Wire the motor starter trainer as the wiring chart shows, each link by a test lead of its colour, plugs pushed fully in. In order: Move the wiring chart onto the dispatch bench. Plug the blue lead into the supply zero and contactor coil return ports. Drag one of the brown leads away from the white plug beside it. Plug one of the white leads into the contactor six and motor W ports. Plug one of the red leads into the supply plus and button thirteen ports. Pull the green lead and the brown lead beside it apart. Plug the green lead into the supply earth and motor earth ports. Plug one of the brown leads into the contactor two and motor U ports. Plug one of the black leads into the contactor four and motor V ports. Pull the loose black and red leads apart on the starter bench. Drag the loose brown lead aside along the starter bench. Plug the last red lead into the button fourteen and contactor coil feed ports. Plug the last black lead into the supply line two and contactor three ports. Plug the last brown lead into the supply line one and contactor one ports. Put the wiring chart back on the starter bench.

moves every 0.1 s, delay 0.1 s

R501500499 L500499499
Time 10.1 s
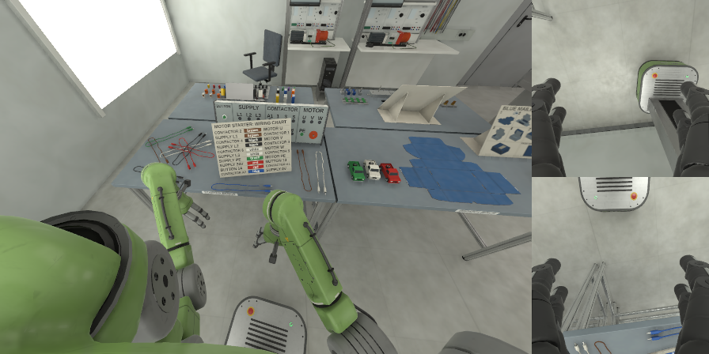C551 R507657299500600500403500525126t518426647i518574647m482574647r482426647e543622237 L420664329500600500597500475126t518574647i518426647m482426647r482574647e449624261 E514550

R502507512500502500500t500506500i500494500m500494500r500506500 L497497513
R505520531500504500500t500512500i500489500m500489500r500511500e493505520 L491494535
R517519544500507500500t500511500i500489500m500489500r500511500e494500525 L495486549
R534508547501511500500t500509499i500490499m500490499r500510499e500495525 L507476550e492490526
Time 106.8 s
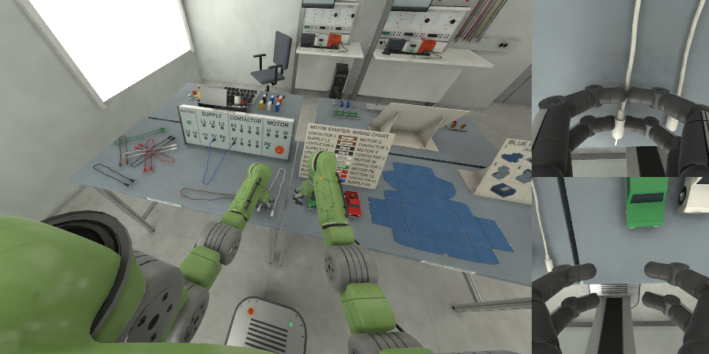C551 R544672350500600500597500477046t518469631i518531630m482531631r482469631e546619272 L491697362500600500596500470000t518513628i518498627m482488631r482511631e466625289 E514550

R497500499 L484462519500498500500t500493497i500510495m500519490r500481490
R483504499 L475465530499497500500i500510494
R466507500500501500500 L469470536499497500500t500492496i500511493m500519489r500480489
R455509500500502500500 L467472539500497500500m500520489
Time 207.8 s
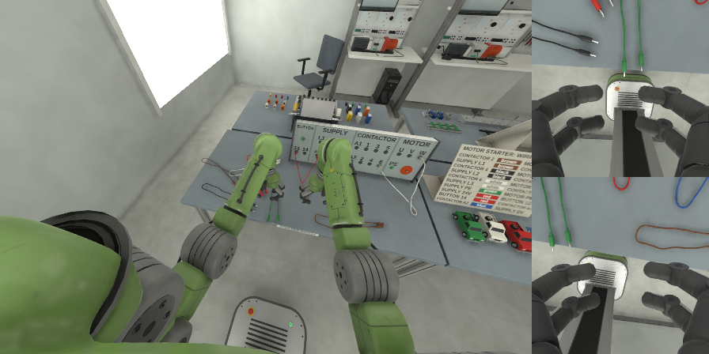C551 R546652342500600500600500496046t518469630i518531631m482531631r482469631e547606267 L498652347499600500598500478033t518524631i518475630m482475630r482525631e465607280 E514550

hold
R499520498 L499521498t500505500i500496500m500496500r500505500
R500539496 L500542496t500509503i500490504m500490504r500510504
R501550495 L500553495t500512508i500485511m500485511r500514510
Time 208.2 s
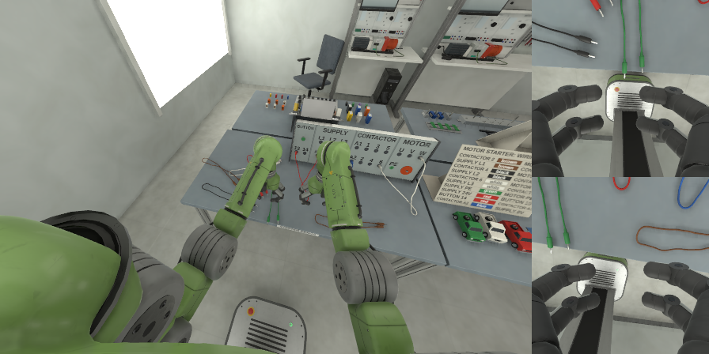C551 R546658342500600500600500496046t518469630i518531631m482531631r482469631e547608266 L498658347500600499598500478038t518527631i518473631m482473631r482527631e466609279 E514550

R502546496 L500551496501500499500t500512512i500490511m500490511r500513512
R501530497 L500547496t500507509i500493508m500492508
L500539498i500497504m500497504
R500500499 L500522499t500503502
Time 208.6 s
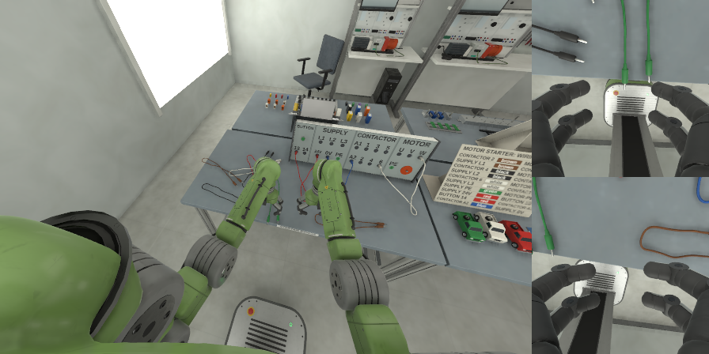C551 R546673341500600500600500496046t518469630i518531631m482531631r482469631e547617264 L498679346500600499598500478065t518541643i518459643m482459643r482542643e464619277 E514550

L499508498t500501500
L499500498
Lt500499499
Lt500501500
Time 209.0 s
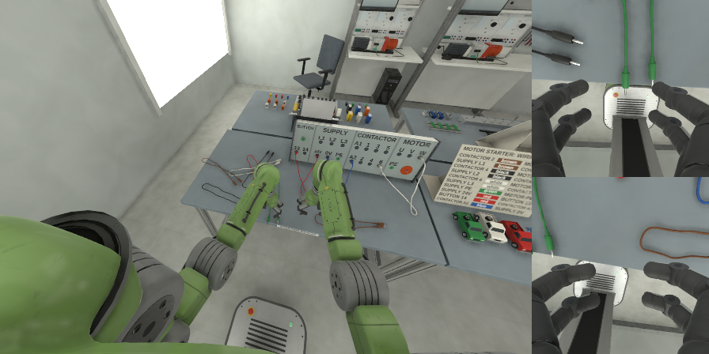C551 R547673341500600500600500496046t518469630i518531631m482531631r482469631e547618264 L498682346500600500598500478067t518541644i518458644m482458644r482542644e464621276 E514550

hold
hold
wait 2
L497512506500499500500
L494525513
